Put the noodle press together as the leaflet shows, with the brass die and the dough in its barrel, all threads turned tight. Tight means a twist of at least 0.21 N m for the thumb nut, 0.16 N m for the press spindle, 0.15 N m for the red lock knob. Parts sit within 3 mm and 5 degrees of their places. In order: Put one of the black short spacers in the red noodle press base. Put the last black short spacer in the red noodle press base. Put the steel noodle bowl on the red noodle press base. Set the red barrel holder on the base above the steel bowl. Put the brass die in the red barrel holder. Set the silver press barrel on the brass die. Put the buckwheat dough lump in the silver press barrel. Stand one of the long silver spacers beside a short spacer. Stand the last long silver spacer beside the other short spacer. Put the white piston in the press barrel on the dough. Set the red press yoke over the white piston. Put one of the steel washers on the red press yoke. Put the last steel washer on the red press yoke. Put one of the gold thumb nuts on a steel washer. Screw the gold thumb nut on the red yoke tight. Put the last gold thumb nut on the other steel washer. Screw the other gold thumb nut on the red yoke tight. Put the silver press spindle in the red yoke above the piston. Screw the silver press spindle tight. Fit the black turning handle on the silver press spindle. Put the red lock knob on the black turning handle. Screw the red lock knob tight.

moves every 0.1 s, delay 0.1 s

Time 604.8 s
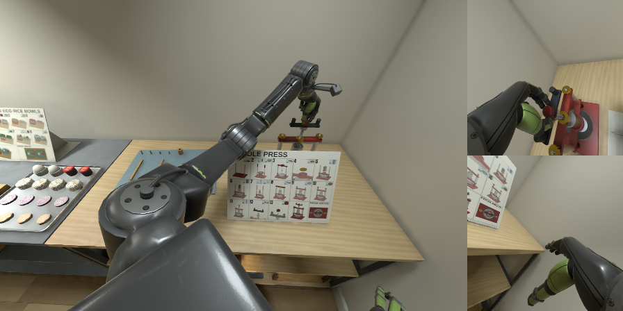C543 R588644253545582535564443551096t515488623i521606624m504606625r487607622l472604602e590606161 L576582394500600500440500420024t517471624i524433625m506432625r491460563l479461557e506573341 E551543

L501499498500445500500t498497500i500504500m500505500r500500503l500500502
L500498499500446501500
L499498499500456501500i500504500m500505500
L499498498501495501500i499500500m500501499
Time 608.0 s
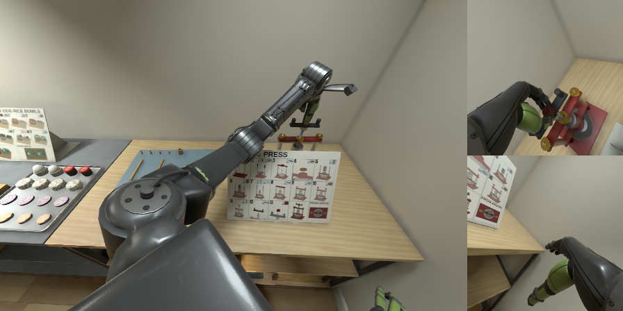C543 R588644253545582535564443551096t515488623i521606624m504606625r487607622l472604602e590606160 L577582394499600501435500424017t517468624i524437625m506435625r490460560l479460554e506573341 E551543

L499499500499553499500t500496499i500502499m500502499r500499500l500500501
L499499500499550499500t500501500i500499500m500499500r500500502
L499499499500521499500t500502500i500497500m500497500
L500499498500480499500r500500501
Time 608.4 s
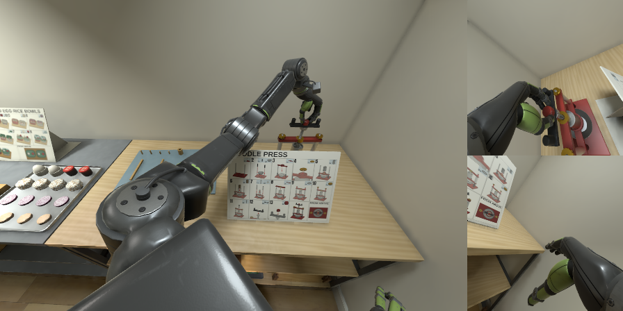C543 R588644253545582535564443551096t515488623i521606624m504606625r487607622l472604602e590606160 L576582394500600500403500475021t517470624i524435625m506434625r491460561l479460555e505566343 E551543

L499499498500455500500
L500499498500447500500
L501499498500445500500t500501500r500500501l500500501
L501499498500445501500t499501500
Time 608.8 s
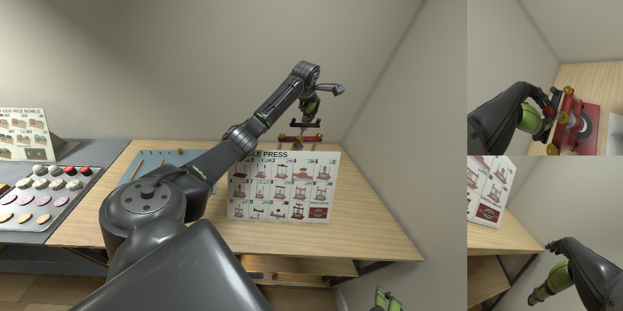C543 R588644253545582535564443551096t515488623i521606624m504606625r487607622l472604602e590606161 L577582394500600500445500416023t517471624i524434625m506432625r491460561l479460555e507573341 E551543

L500498499500445501500t498497500i500503500m500504500r499500505l500501504
L500498499501446501500
L499498499501467501500i500503500m500505500
L498498498501508501500i499500500m500501499
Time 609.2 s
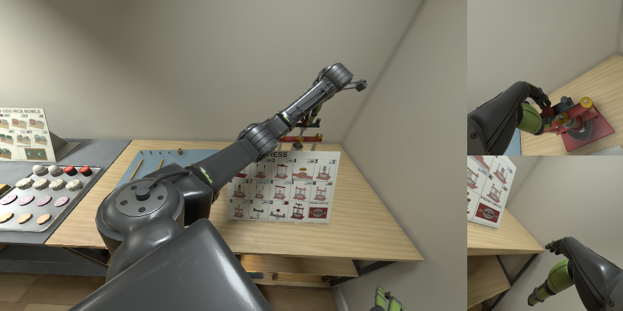C543 R587644253545582535564443551096t515488623i521606624m504606625r487607622l472604602e590606161 L577582394500600500511500401020t515470624i524436625m506434626r490460566l479461559e518566334 E551543

L497498499500540501500t502492498i499503499m500505498r500499498l500500499
L497499499500552500500t502486495i499506498m500508496r500500497l501500497
L498498499500555499500t501486495i499507498m500508497
L499498499500555499500t500486496i499508498m500509497r500500497l501499497
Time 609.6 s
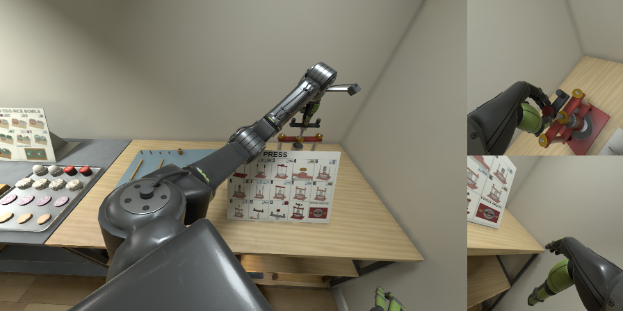C543 R588644253545582535564443551096t515488623i521606624m504606625r487607622l472604602e590606160 L577582394500600500445500416017t517467623i524436625m506435625r490460563l479461557e508574340 E551543

L499497500500549499500r500500497
L500497499500536499500r500500497l500500498
L500497499500523499500r500500497l500500498
L500497499500516499500
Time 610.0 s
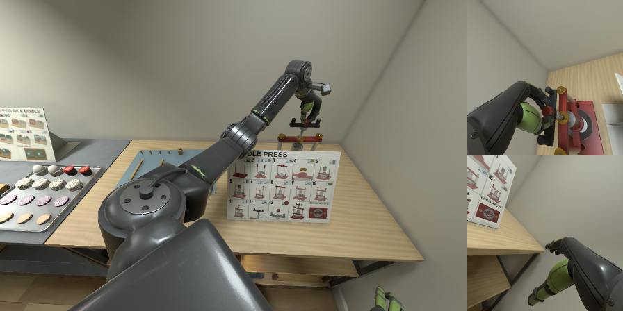C543 R588644253545582535564443551096t515488623i521606624m504606625r487607622l472604602e590606160 L576582394500600500408500462017t517468624i524437625m507436625r490460559l479460554e505570342 E551543

L500498498500512500500t499485495m499507497r500499497l500499498
L500498498500506500500
hold
Li499506498r500499499l500499499
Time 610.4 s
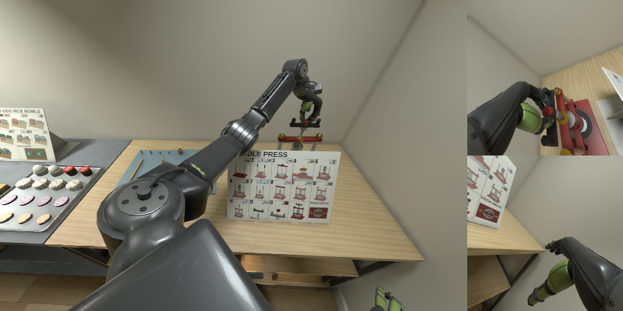C543 R588644253545582535564443551096t515488623i521606624m504606625r487607622l472604602e590606160 L576582394500600500405500469017t516468624i524437625m505436625r490459557l478459552e505568343 E551543

hold
L499498499500493500500t500491497i499504499m500504498
L499498499500474500500t500498500i500501500m500501500r500501500l500501501
L500498498500458500500t500502500i500498500m500498500
L500498498501452500500t501503500i500497500m500497500e505509495
